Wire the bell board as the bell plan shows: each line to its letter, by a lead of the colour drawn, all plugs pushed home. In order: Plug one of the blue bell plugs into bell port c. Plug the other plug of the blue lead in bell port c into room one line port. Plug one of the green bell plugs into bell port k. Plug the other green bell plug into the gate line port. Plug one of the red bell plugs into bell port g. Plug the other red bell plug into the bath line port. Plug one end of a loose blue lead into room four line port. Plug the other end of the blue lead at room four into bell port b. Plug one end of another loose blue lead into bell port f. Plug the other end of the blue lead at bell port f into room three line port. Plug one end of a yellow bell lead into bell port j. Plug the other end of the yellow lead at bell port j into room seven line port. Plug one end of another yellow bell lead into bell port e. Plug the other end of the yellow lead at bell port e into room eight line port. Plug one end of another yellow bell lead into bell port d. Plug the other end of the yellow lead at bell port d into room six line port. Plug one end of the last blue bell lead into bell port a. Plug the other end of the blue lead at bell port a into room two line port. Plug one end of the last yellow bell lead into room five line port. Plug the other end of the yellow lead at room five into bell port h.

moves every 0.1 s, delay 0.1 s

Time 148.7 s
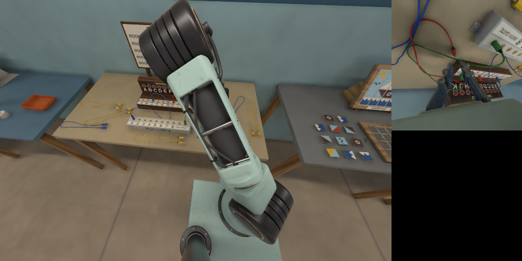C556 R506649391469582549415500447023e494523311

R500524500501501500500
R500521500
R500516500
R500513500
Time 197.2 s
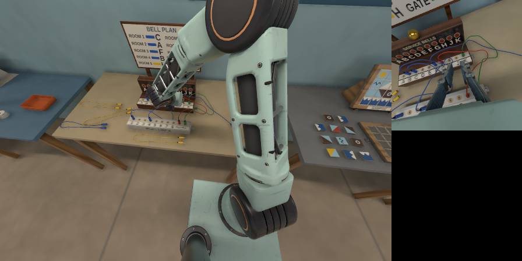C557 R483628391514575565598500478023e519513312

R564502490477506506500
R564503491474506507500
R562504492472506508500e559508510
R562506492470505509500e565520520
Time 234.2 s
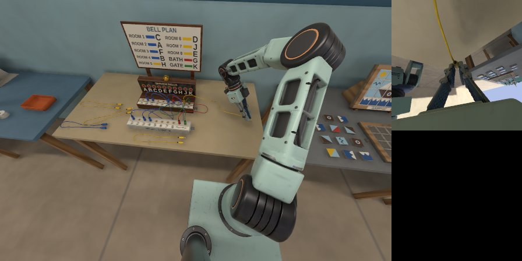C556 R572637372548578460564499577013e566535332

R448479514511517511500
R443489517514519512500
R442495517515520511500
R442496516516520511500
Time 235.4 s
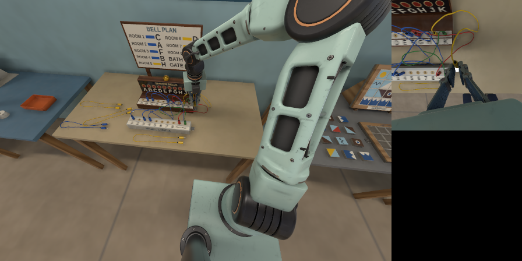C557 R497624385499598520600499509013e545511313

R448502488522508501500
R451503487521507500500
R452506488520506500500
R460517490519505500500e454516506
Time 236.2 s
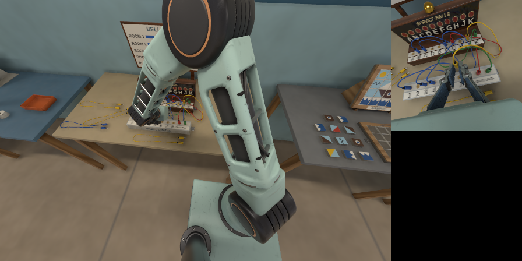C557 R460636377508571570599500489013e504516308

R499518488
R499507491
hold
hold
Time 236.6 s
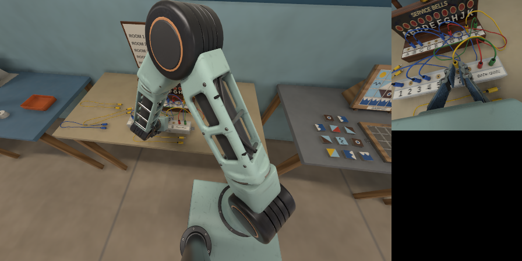C556 R459645373509569572599500488013e497522311

hold
hold
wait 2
R498503496501500500500
R497505493501500501500
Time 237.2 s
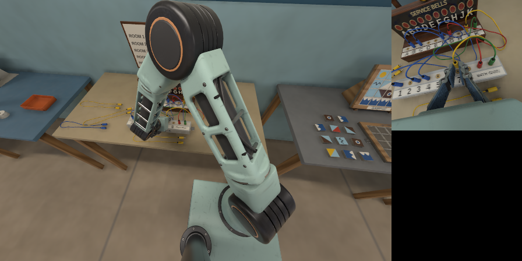C557 R460645373509569572599500488013e497522311

R497505495501500502500
R499504498
R500504500
R500504501
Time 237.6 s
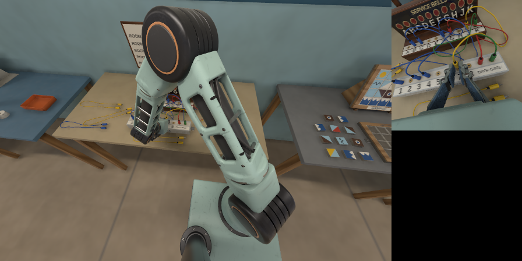C557 R459647371507568573599502488013e496523312

R500504502
R500504501
R500504500
R500505499
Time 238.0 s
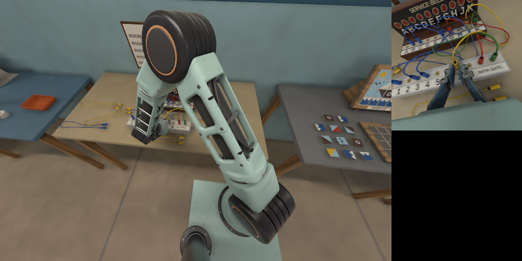C557 R459649371508568573599502488013e495524312

hold
hold
hold
R500505499
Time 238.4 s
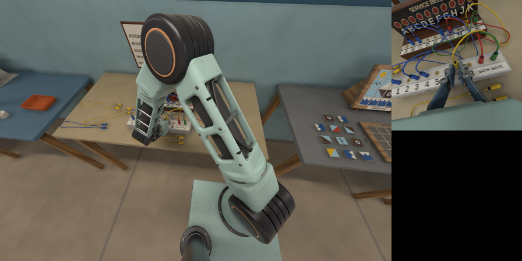C556 R458649371507568573599502488013e494525313

R500508499
R500511499
R500512498
R500512499
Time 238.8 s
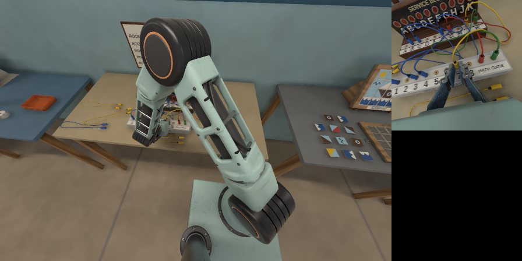C556 R458651372508567574599503488013e493526314

R500508499
R500505499
R500503499
hold
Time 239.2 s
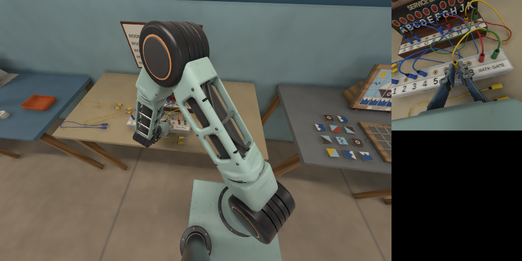C556 R458652371508567574599502488013e492527314

hold
R500503499499500501510
R500503499499500501509
hold
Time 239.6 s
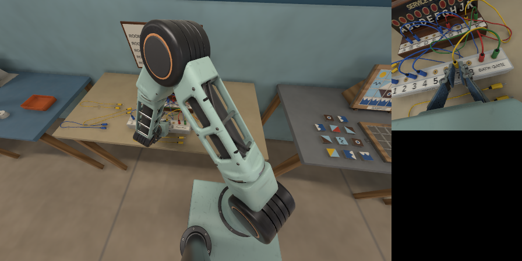C556 R458652371507567574599503488017e493527314

hold
Re505502506
Re513506516
Re519510524
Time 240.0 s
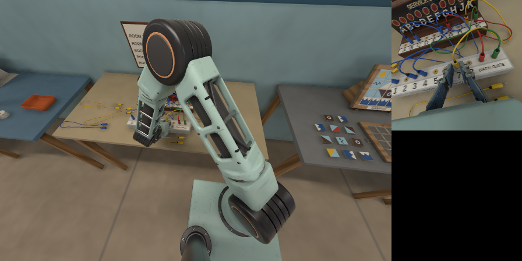C556 R458652371507567574599503488021e494527315

R501502500e521513527
R500502500e522515527
Re522517526
Re523520526
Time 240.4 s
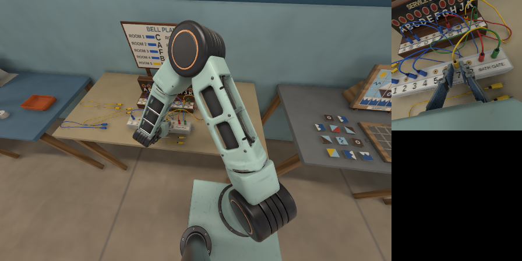C557 R458652371507568573599502488021e502532325

R500501501e524522526
Re525525526
R500497497e518518517
R499490489e509502504
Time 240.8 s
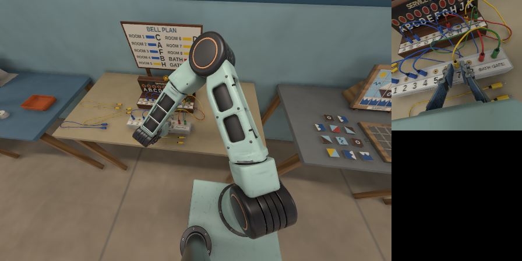C557 R458652371508568573599502487022e511541336

R497480480e502488494
R497471475
R500463473
R506455475498500499500
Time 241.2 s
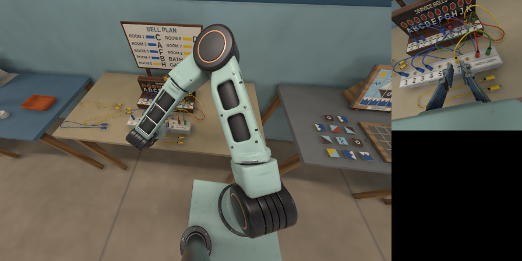C557 R458642361507568573599503488022e514538334

R521458479494500498500e534462478
R541468482489500499500e555462477
R553479486487500500500e561459466
R554484487487500500500e553453445
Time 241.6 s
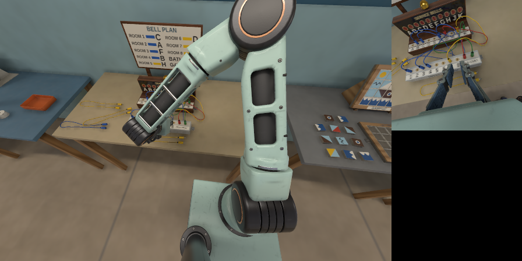C557 R470626352507576565599501488022e528521325

R548488487488501500500e537454430
R541491490490501500500e525464432
R534492493491500501500e523480451
R531493494492500501500e535495477
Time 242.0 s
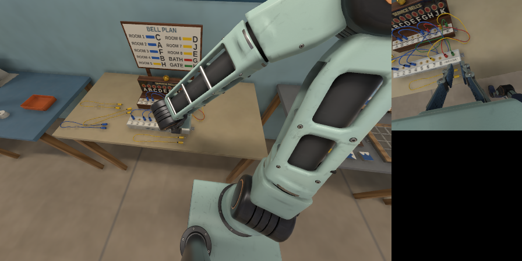C556 R489621348506585552599500488022e546502298

R532493493492501500500e552510499
R538491492491501500500e566521503
R544489491489500501500
R549488489488500501500e568528482
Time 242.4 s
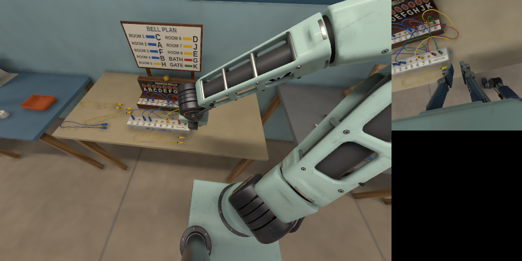C557 R504617344505591540599500488022e568505293

R554487488487501501500e564531474
R550488489488501501500
R538491492491500500500
R524495494494500499500
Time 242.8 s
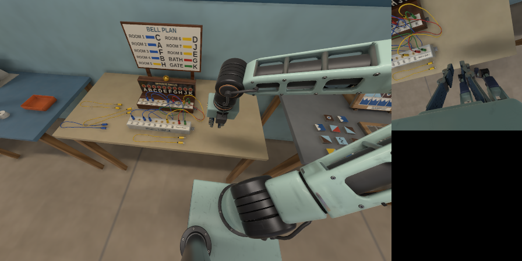C557 R525612339501597524599502488022e597519283

R510499498
R502500500
hold
hold
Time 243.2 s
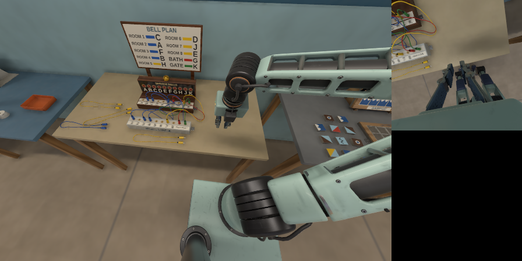C557 R530611338502598520599500488022e602523279

hold
R500501500499500500500 B500502500
B500504500
R500500500 B500505500
B500507500
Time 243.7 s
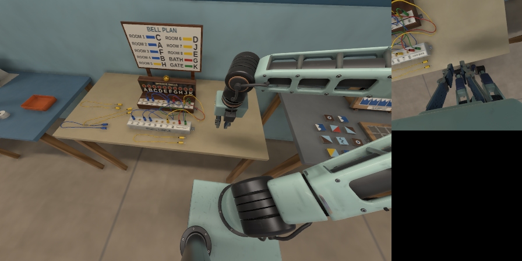C557 R530611338502598520599500488022e602523280

B499509500
B499511500
B500513500
B500514500
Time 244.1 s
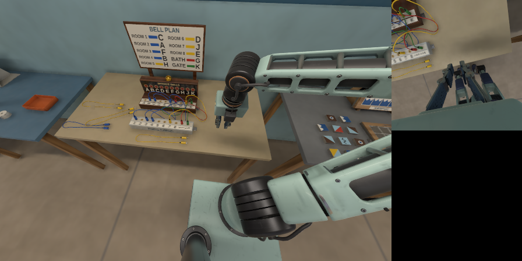C557 R530611338502598520599500488022e602523280

B499516500
R500500500 B499518500
B499520500
B499521500
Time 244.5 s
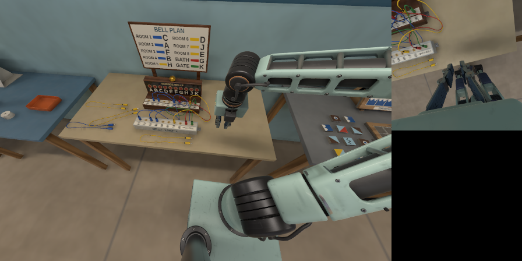C556 R530611338502598520599500488022e602523280

B499523500
B500524500
B500526500
B499527500
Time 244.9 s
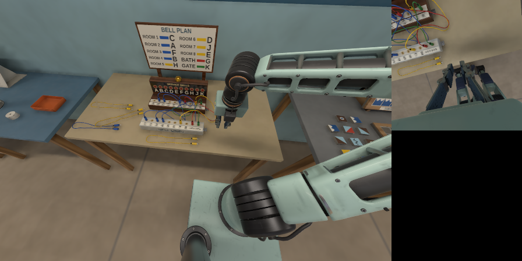C556 R530611338502598520599500488022e602523280

B498529500
B499530500
B499531500
B499532500
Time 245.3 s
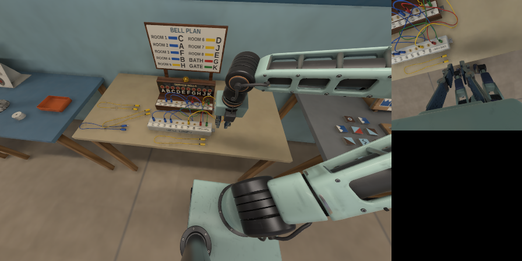C556 R530611338502598520599500488022e602523280

B499533500
B499534500
B499535500
B498536500
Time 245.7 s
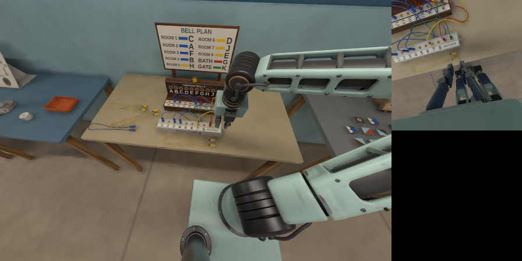C557 R530611338502598520599500488022e602523280

B498536500
B499537500
B499538500
B499539500
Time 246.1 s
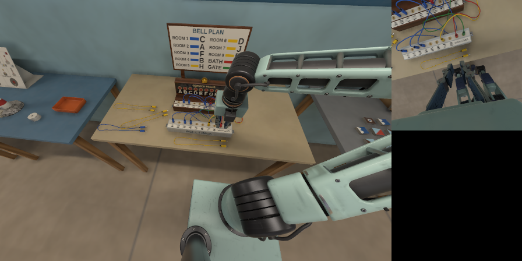C556 R530611338502598520599500488022e602523280

B498540500
B498541500
B498541500
B499540500
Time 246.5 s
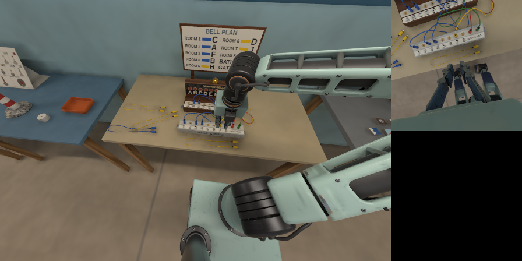C557 R530611338502598520599500488022e602523280

B499539500
B499540500
B498541500
B498541500
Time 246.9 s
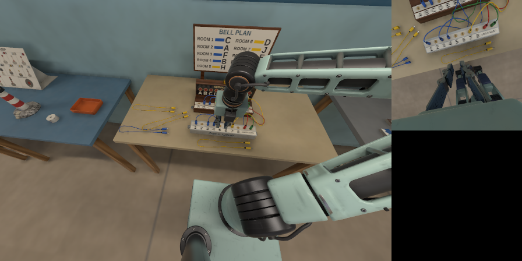C557 R530611338502598520599500488022e602523280

B499540500
B499540500
B498540500
B498539500
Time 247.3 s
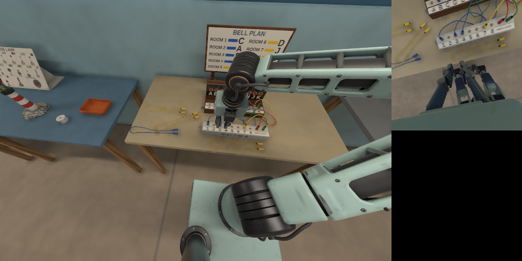C557 R530611338502598520599500488022e602523280

B499538500
B499538500
B499538500
B498536500
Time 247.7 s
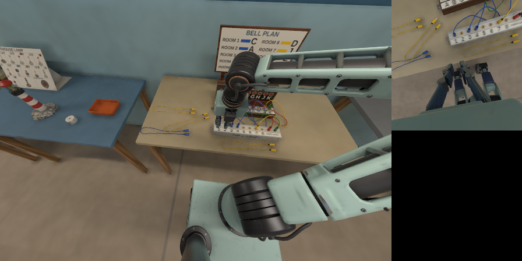C557 R530611338502598520599500488022e602523280

B498535501
B499535501
B499534500
B499533499
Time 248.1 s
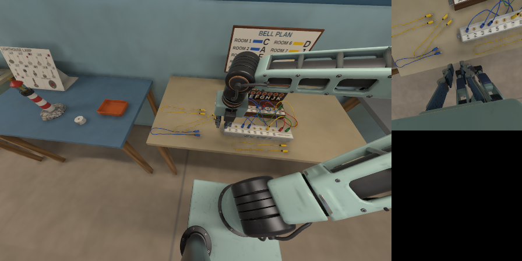C556 R530611338502598520599500488022e602523280

B499532500
B499530500
B499529500
B499527500
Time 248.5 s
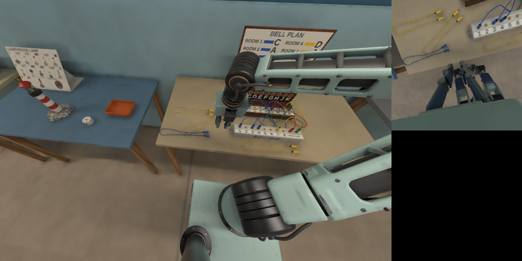C557 R530611338502598520599500488022e602523280

B499526500
B499525500
B499523500
B499521500
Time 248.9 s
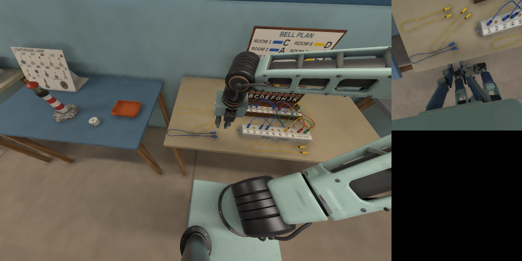C557 R530611338502598520599500488022e602523280

B499520500
B500518500
B500517500
B499515500
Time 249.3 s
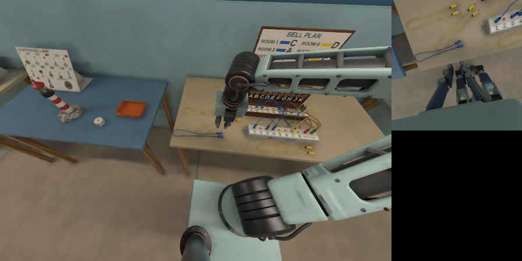C557 R530611338502598520599500488022e602523280

B499513500
B500511500
B500510500
B500508500
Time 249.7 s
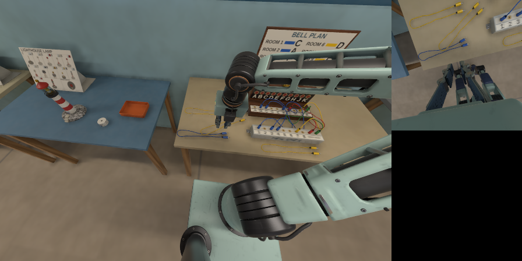C556 R530611338502598520599500488022e602523280

B500506500
B500504500
hold
hold
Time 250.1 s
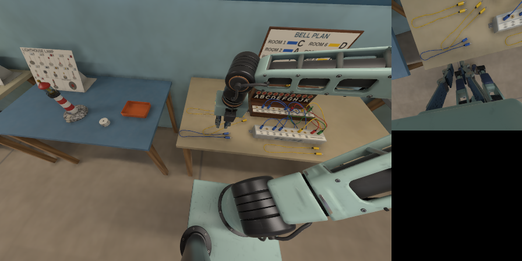C557 R530611338502598520599500488022e602523280

hold
R502501500498495500500
R505501501495489500500
R514504502491481500500
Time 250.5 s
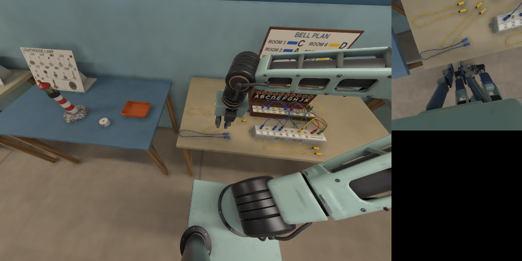C557 R530611338502598518600500491022e603524280

R522508502488475499500
R528511503486471497500
R531512504486470495500e511527521
R531512508487470494500e505522525
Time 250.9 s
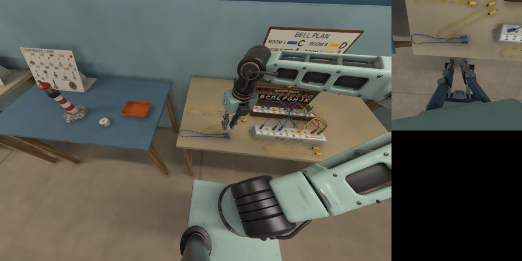C557 R539614339500600502596500526022e610535286

R531511512488469492500e498516528
R529511518489469490500e492511532
R528511524490469489500e485506534
R526509531491470488500e477492531
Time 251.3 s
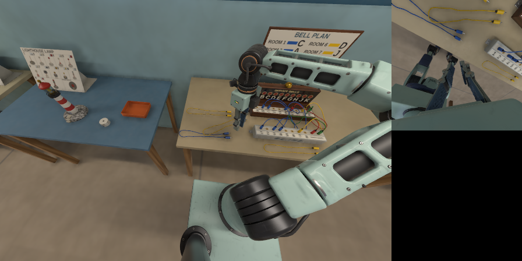C557 R553619344513598485574501567022e610544298

R525508538493469486500e469482530
R523507546495469485500e467484530
R522506553497469486500
R521505559498469485500
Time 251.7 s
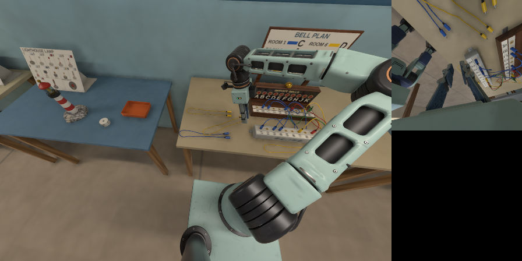C557 R564623359538591484537501593022e599540312

R519507562500469485500e479508527
R515515555502471486500e487512521
R513525546503473488500e492514516
R508534531504479491500e497516512
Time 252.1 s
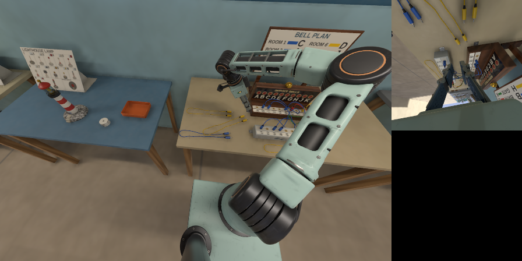C557 R572628384559581502494502600022e590544323

R503539516504486494500e499518511
R500535507503491496500e500517509
R499527502502494498500
R499514500
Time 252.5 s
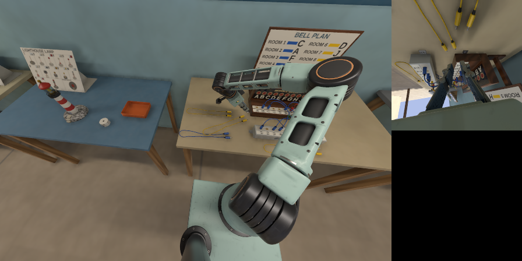C557 R575644392565574518472501596022e589552329

R499505500
hold
hold
hold
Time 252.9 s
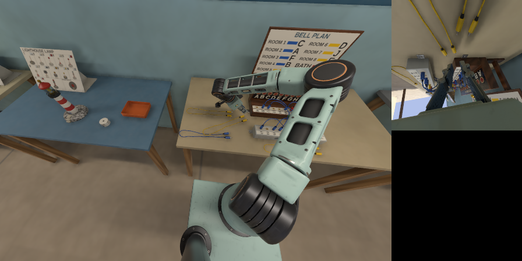C557 R575648393565573521469500595022e589554330

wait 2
R502507501
R503515501
R504522502500499499500
R504524502e502516505
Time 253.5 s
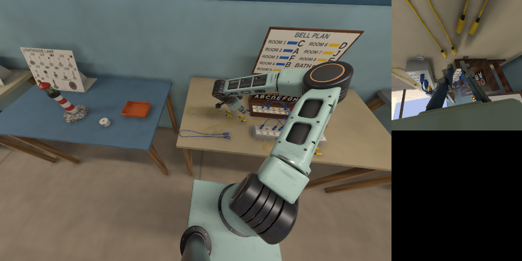C557 R575651393565573521469500595022e589556330

R503521501
R502517500
R500513500
R500512499
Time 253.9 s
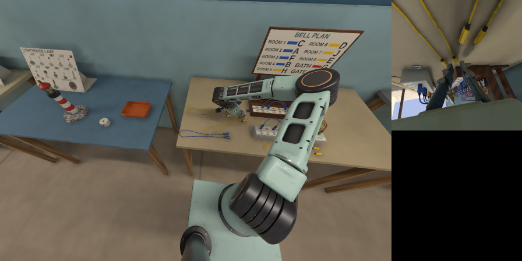C557 R577660393566572521469501595022e589562333

R500507500
R500502500
R500500500
R500500500501500500478
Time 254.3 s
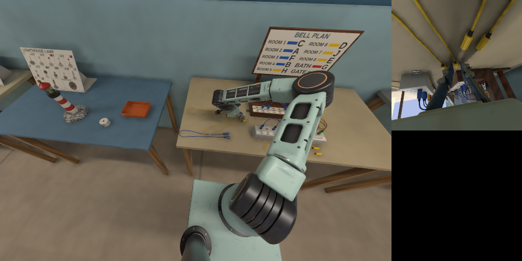C557 R577663393565573521468501595022e588564333

hold
hold
hold
hold
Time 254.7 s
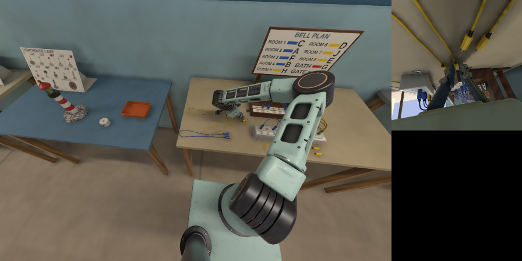C557 R577663393565572522468500595013e588564333

hold
hold
hold
R500488500
R501475500e503486493
